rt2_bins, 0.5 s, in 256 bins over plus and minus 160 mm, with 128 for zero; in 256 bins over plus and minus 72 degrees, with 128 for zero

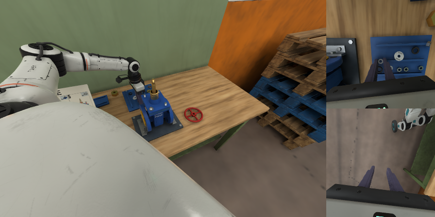R 381 -588 1128, 1 0 -100, 40 92 0, 45. L 427 504 810, 0 0 -100, 30 95 0, 19. Base. Head 40 49. Camera 129 50 1331, 50 43 -75, 64 -76 0

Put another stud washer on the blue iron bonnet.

0 128 128 128 128 128 128 164 127 124 165 128 128 126 223 128 128 128 128 128
